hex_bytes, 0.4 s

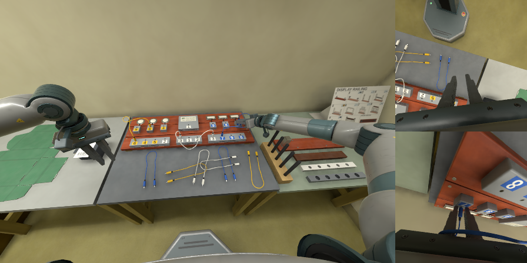R 290 612 677, -34 62 70, -91 -2 -42, 19. L -350 444 272, 0 100 0, -87 0 -49, 26. Base. Camera 686, 0 73 69, 100 0 0

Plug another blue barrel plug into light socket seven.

7BF8077FF84B937809DAB800800800800800800CCA800800800
